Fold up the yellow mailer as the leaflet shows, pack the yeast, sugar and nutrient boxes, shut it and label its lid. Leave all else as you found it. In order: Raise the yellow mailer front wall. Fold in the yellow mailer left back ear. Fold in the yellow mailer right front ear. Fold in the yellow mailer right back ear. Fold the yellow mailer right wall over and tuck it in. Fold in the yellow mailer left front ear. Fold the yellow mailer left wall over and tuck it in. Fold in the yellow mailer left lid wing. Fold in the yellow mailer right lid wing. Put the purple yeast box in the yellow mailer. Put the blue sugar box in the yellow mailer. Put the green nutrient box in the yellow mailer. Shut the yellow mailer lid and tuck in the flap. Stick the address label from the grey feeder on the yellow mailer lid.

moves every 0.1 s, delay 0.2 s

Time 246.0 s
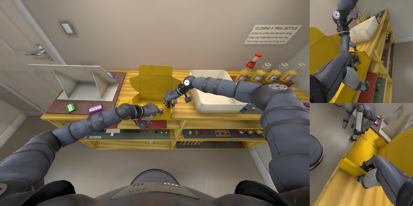C552 R525646355510599499401510508003t516535623i523554625m504554624r488554620l473552609e595566304 L500634328522597505423521440037t516490618i515419614m506456574r490460566l478461560e396599282 E500552

L467492543508514515500t500496499i501506497m500500499r500500499l501500499
L466496543508516513500t500498496i500501499m501500500r500500499
Rt502534483r501497499 L466500541508519511500t500497499i500503500m500500499
L467503540508521508500t500494499i500505499m500500497r500500497l500500498
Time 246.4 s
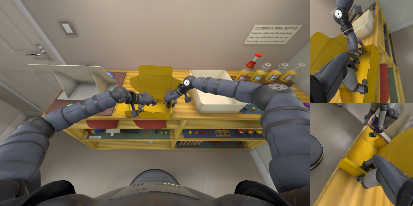C552 R525646355510599499401510508003t516535623i523554625m504554624r488554620l473552609e595566304 L486630345503599514410508457033t515486612i516421611m506456574r490460566l479461560e393586290 E500552

L467506539508522506500t500501499i500498500m500500501r500500501l500500501
L467508538508522506500m500500501l500500501
L471508534508521505500m500500502
L483505520505513503500
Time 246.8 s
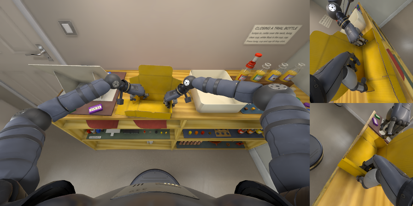C552 R525646355510599500401510508003t516535623i523553625m504554624r489554620l473552609e595566304 L471631362497597525401501486029t515484610i516423611m506456573r490460565l479461559e394582293 E500552

L494502507
hold
hold
hold
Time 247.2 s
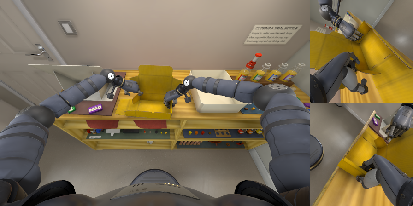C552 R525646355510599499401510508003t516535623i523554625m504554624r489554620l473552609e595566304 L465632369498595531400498502034t515487610i515420611m506456574r490460566l479461560e396582294 E500552

hold
L501501501
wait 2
L500502502t500499499i500501499
L500510503500501500500t500498500i500502500
L500517503t501492499i501508498m500500498r500500498l500500498
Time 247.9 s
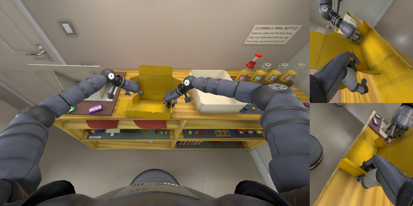C552 R525646355510599499401510508003t516535623i523553625m504554624r489554620l473552609e595566304 L465632369498595531400497502034t515487610i515420611m506456574r490460566l479461560e396582295 E500552

L500519502t500498500i500502499m500500499r500500499l500500499
L500517502t500493499i501507498m500500498r500500498l500500498
L500517501t500502498i500498498m500500501r500500501l500500501
L500515501t500501497i500500498
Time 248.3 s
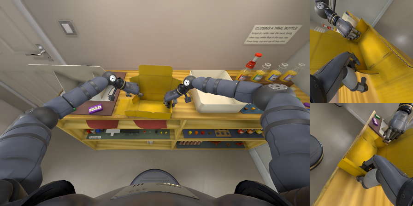C552 R525646355510599499401510508003t516535623i523553625m504554624r489554620l473552609e595566304 L465638370498595531400497503026t516482609i516425609m506456573r490460565l479461559e397584294 E500552

L502509500t501501498i501506499
Rm501489494r500496498 L503504500t501497499i501505500
L503501499t501495500i501505500
L503501499i501505500
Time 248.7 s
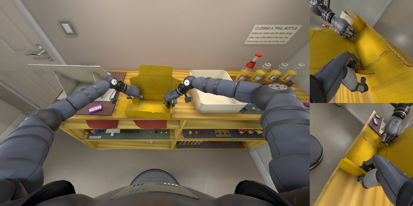C552 R525646355510599499401510508003t516535623i523553625m504554624r489554620l473552609e595566304 L466644369498595531400498503024t516482606i517429608m506456574r490460566l478461559e399587294 E500552

L503501499t500497500i500505500
L504500500t500498500i500505500
L504500500t500496500i500505500
L504500500t501496500i501505500
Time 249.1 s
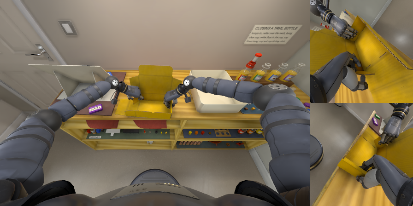C552 R525646355510599499401510508003t516535623i523553625m506553623r488554620l473552609e595566304 L467644369498595531400497502017t517477607i518434608m506456574r490460566l478461560e399587294 E500552

L504500499t501496500i501505500
L504500499t501496500i501505500
L504501499t500496500i500505500
L504501500t500495500i500505500
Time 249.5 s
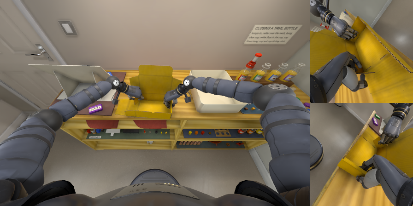C552 R525646355510599499401510508003t516535623i523553625m506553623r488554620l473552609e595566304 L469643368498595531400497503010t517473607i518440608m506456574r490460566l478461560e399587294 E500552

L504501500t500495499i500505500
L504500500t500495500i501505500
L504500499t500499499i500501499
L503500500t501496497i501504496m500500498r500500498l501500498
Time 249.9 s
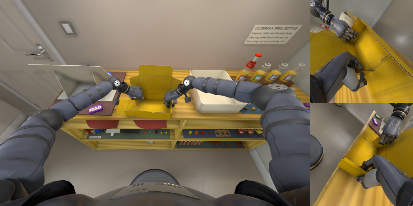C552 R525646355510599499401510508003t516535623i523553625m506553623r488554620l473552609e595566304 L470644368498595531400497503002t518468607i519446608m506456574r490460566l478461560e400587294 E500552

L502501500t501490494i502508493m500500497r500500497
Lt502487493i503511493m500500497r500500497l501499497
Lm500500497r500500497
Lt501486493i502512494m500500497r500500497l501500498
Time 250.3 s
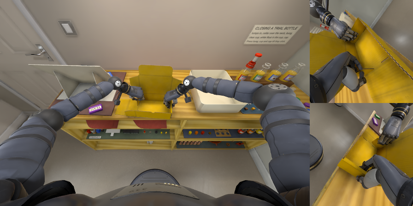C552 R525646355510599499401510508003t516535623i523553625m506553623r488554620l473552609e595566304 L471644367498595531400497503000t518464605i520449605m506456572r490460564l479461558e400588294 E500552

Lm500500497r500500497l500500498
Lm500500497r500500497l500500498
Li503512492m500500497l500500498
Lm500500497r500499497l500499498
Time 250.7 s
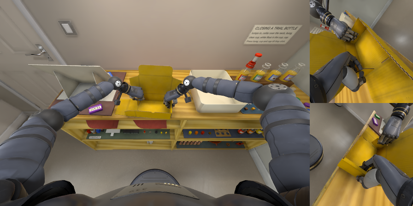C552 R525646355510599500401510508003t516535623i523553625m506553623r488554620l473552609e595566304 L471643367499595531400498503000t518464606i520450606m506456568r490460560l479460555e400588294 E500552

hold
Rt503534483r501495498l501498499 L499503500t502486492m500499497l500499498
L499504499
L499506497r499499499l500499499
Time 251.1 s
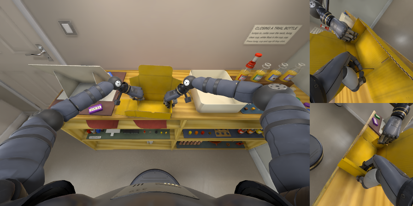C552 R525646355510599500401510508003t517535623i523553625m506553623r488554620l473552609e595566304 L471643367499595531400498503000t518464606i519450606m507456564r490459557l478459552e400588294 E500552

L500507497
L499508498
L499509499i503512492r500498499
L499511500
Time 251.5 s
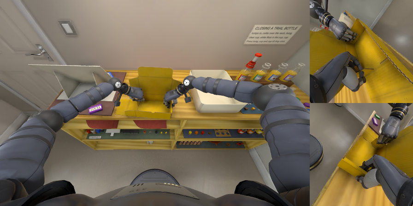C552 R525646355510599500401510508003t517535623i523553625m506553623r489553620l474552608e595566304 L471644366499595531400498503000t518464606i520450606m507455563r490458557l478458551e400588294 E500552

L499512500
L498513500
L498515500
hold
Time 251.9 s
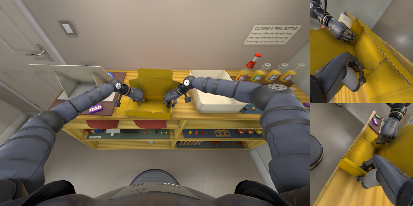C552 R525646356510599500401510508003t517535623i523553625m506553623r489553620l474552608e595566304 L471645366499595532400498503000t518464605i520450605m507455563r490457556l478458551e400589294 E500552

hold
hold
R500507501499501497500
R500509501499501495500
R500511501499500493500
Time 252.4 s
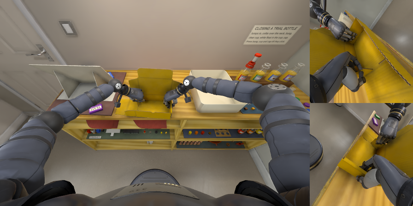C552 R525646356510599500401510508003t517535623i523553625m506553623r489553620l474552608e595567305 L471646366499595532400498503000t517464604i520449605m507455563r490457556l478458551e400589294 E500552

R500513501499500493500
R500515501498501493500
R500516501498501493500t503534483i497483491m498492497r499500500l499501501
R501518501498500492500
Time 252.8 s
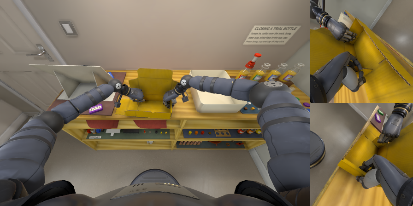C552 R525647356518598499402518508003t517534623i523553625m506553623r489553620l474551608e591565307 L471646367499595532400498502000t517464604i520449605m507455563r490457556l478458551e400589294 E500552

R501519501499500492500
hold
R503518503
hold
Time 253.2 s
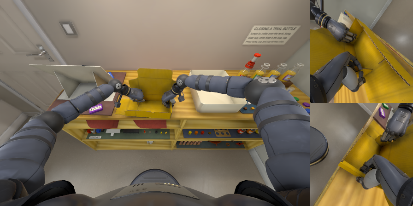C552 R524647356528596499404528509004t515532623i519551623m503552622r488552620l473552609e587563310 L471646367499595532400498502000t516464604i520449606m507455563r490457556l478458551e400589295 E500552

hold
R504516503498500500500 L499511501t502490495i502510495
R504515503499500502500 L499509501t501496499i501504499
R504514503499500503500 L499508501t500501500i500499500
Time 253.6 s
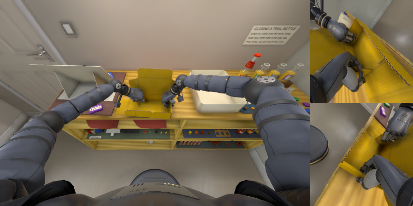C552 R524647356528596499404528509004t515532623i519551623m503552622r488552620l473552609e587563310 L471646367499595532400498502000t516464604i520449606m507455563r490457556l478458551e400589295 E500552

R504512503499500503500 L500505502t500503501i499498500
R504511503499501503500 L500503502t501505502i500497499
R504510503500501503500 L501497503t500505501i499496499
Re502502499 L500486501t500513501i498485501m500501505r500502504l501502502e494490502
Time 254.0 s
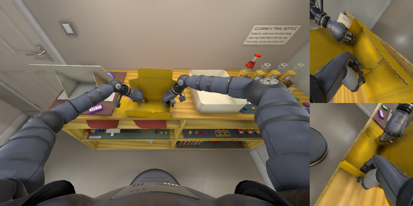C552 R524647356523597498403523509004t515533623i519551623m503552623r488553620l473552609e590564308 L471647366498595531400497503000t516466605i519448606m507455563r490457556l478458551e400589294 E500552

L500475498t499518504i497477501m500501506r500501503l500501503
L500470497t498517511i496472513m500500506r500502507l501502506
L502472496499498499500t499519517i497474519m500500506r500500504
L506476494497494498500t501515514i499483515m500500505r500500504l500500503
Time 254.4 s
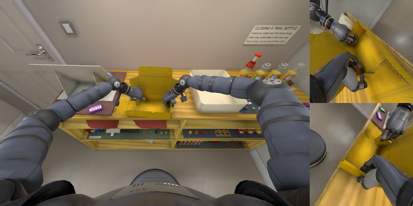C552 R525647355521598498403521509004t515533623i519551623m503552623r488553620l473552609e591563308 L471639364498595531400497503024t515481608i517429607m507456568r490458559l478460554e396584294 E500552

L511481490495490497500m500501504r500500502l500500502
L516487485493483495500t500504502r500500502l500500502
L520493481492478493500t500501500i500499500
L524498478491475492500t500501500r500501501
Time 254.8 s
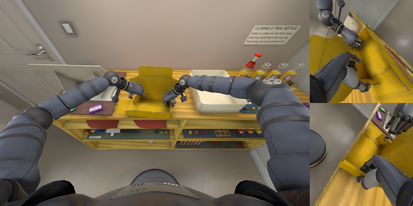C552 R525647355521598498403521509004t515533623i519551623m503552623r488553620l473552609e591563308 L473629361498596528400500495052t516498624i515407625m507456573r490459563l478460558e394582294 E500552

L524498478490473492500t500501500r500501501
L525499477490473491500
L525498478490473491500
L525499477490473491500r500500501
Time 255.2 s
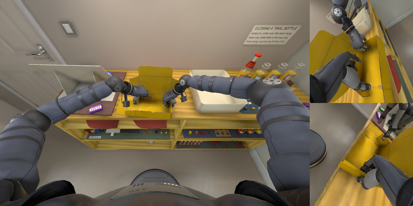C552 R525647355521598498403521509004t515533623i519551623m503552623r488553620l473552609e591563308 L482626350501599516409507460053t515500624i515407625m507457574r490459565l478461559e393584292 E500552

L525499478491473492500
L527501482492477493500
L530504487493482494500
L534507493495488496500
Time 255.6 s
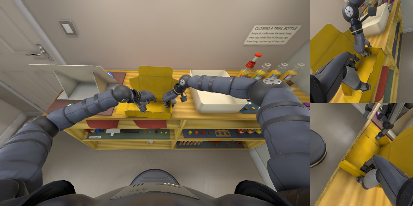C552 R525647355521598498403521509004t515533623i519551623m503552623r488553620l473552609e591563308 L493625339510599505432510427053t515500625i515407625m507457574r490460566l478461559e398592290 E500552

L538510497497493498500
L540513501e537510511
L538513503e535506510
L524508504
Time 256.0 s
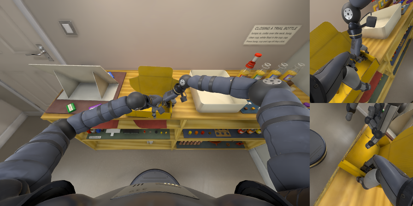C552 R525647355521598498403521509004t515533623i519551623m503552623r488553620l473552609e591563308 L509628334516599500449508414053t515500625i515407625m507457574r490460566l478461559e415601294 E500552

L509504503
hold
hold
hold
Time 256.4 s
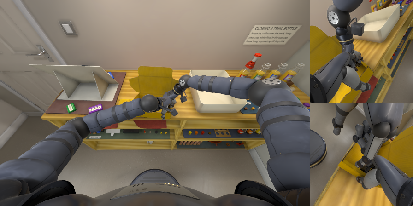C552 R525647355520598498403521509004t515533623i519551623m503552623r488553620l473552609e590563308 L518630334516599500449508414053t515500625i515407625m507457574r490460566l478461559e420603295 E500552

hold
L500503504
L500503505
hold
hold
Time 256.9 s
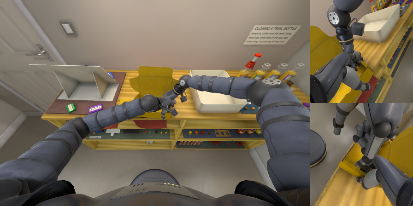C552 R525647355521598498403521509004t515533623i519551623m503552623r488553620l473552609e590563308 L517631335516599500449508414053t515500625i515407625m507457574r490460566l478461559e420603295 E500552

hold
L501504502
L501508502
L501510502
L500510502
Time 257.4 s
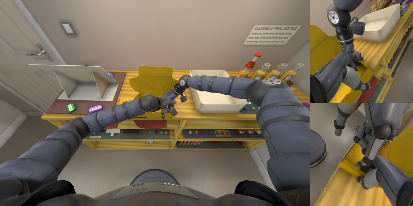C552 R525647355521598498403521509004t515533623i519551623m503552623r488553620l473552609e590563308 L518631335516599500449508414053t515500625i515407625m507457574r490460566l478461559e420603295 E500552

L499511501
L498513501
L498514501
L497518501
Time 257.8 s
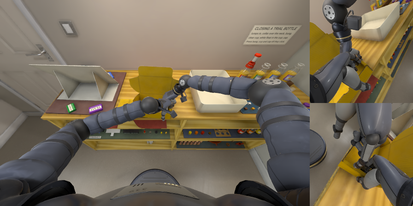C552 R525647356521598498403521509004t515533623i519552623m503552623r488553620l473552609e591563308 L518634334516599501449509415054t515500625i515406625m507457574r490460566l478461559e420605293 E500552

L497521501i500503501
L497525501
L497528501i500505502
L496531502i500507502
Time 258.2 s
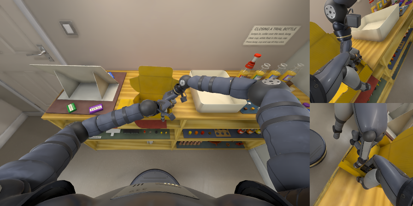C552 R525647356521598499403521509004t515533623i519552624m503553624r488553620l473552609e591564308 L517635334519598504449513415055t515500625i515403624m507457574r490460566l478461559e419606292 E500552

Li500509502
Li500512502
L498528505i500514502
Li500515502
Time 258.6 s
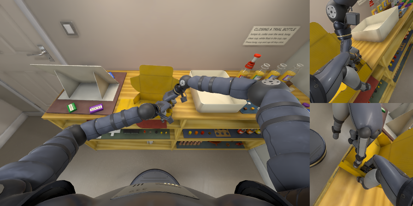C552 R526647357521598499403521509004t514534623i518552624m503553624r488554620l473552609e591564309 L517637334522597508449518416057t515500625i515399624m507457574r490460566l478461559e417608291 E500552

Li500516502
Li500518502
L498526505i500519502
L500519506i500520502
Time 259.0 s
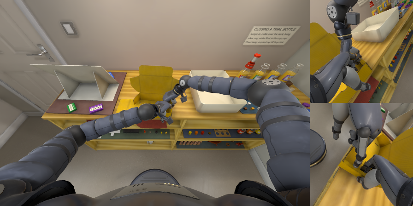C552 R525647357521598499403521509004t514534623i518552624m503553624r488554620l473552609e591564309 L517637334522597508449519416057t515500625i515400624m507457574r490460566l478461559e417608290 E500552

L501512506i500521502
L502505507i500521502
R502509503 L502498506i500519502e510489514
R502505503 L501491504e507488514
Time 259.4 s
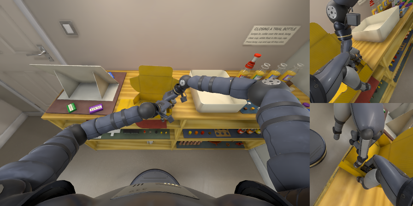C552 R525647356521598499403521509004t514534623i518552624m503553624r488554620l473552609e591564308 L517636335520598507449516415055t515500625i515404625m507457574r490460566l478461559e418607291 E500552

R502501502 L500485501
R503500500500499500500 L501485498498498501500i500492500
R504501498500497500500 L501492495499497501500i500486499
R504501495500496500500t505533484i501481491m502490495r500497499l500499500 L501497492499497501500i500486499
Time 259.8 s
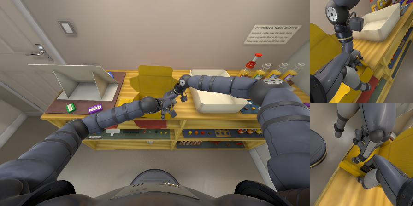C552 R525646355521598498403521509004t514535623i518553624m503554624r488554620l473552609e591562306 L517630334516599501449509414045t515500625i515422627m507457574r490460566l478461559e420602294 E500552

R504501493500496500500 L500497491499497500500
R504501493500497500500 L500498492500497500500
R503502494500497500500i499479489l500499500 L500498492500497500500
R503502494500496499500 L500498492500497500500
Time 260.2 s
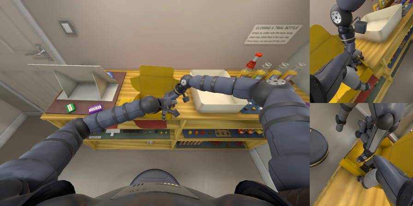C552 R526646353520598499402520503004t516535623i521555625m504554624r488553620l473551609e593563305 L517628331516599500453508412053t515500625i515407626m507457574r490460566l478461559e421603294 E500552

R503501494500496499500 L500497492500497500500
R503501495
L501500498
Rt502531485i500478490r500499500l500501500
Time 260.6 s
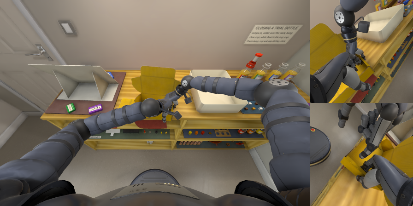C552 R528646350521598501402521499004t517536623i520555625m504553624r488552620l473550609e595563304 L517627327516599501457508410053t515500625i515407626m507457574r490460566l478461559e422604293 E500552

hold
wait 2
Ri500477489r501499500l500499500 L500500499
L500500498
L500500498
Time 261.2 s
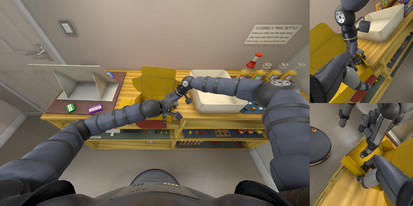C552 R528646350521598500402521499004t517536623i520555625m504553624r488551620l473551609e595563304 L517627327516599501457508410053t515500625i515407626m507457574r490460566l478461559e422604293 E500552

hold
L500500499
hold
L498500501
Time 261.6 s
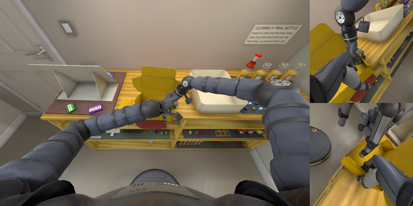C552 R528646350521598500402521499004t517536623i519555625m504553624r489551620l473550609e595563304 L517627327516599501457508410053t515500625i515407626m507457574r490460566l478461559e422605293 E500552

L478500510499500503500
Rt501531485l500501500 L455499520499501506500
L442498526499502507500e456477497
L440498527499502507500
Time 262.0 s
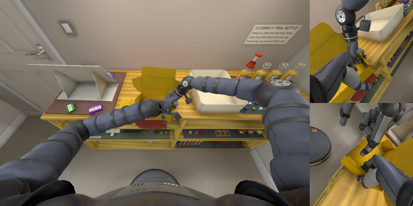C552 R527646350520598500402520499004t517536623i519555625m504553624r489551620l473550609e594563304 L511627329513599501457506410053t515500625i515407626m507457574r490460566l478461559e414602292 E500552

R500502501 L440498527499501508500
L441498526498501508500
L442498526498502508500
L442498527499502508500
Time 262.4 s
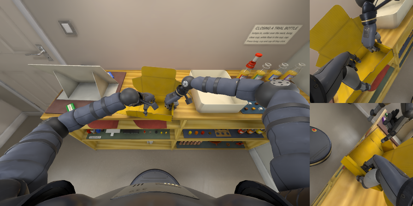C552 R528646350521598500402521499004t517535623i519555625m504553624r489551620l473551609e595563304 L485626341502600499454500411053t515500625i515407626m507457574r490460566l478461559e398592289 E500552

L443499527499502507500
L445501527499501507500e479481491
L453506526499501506500
L463512525499501505500
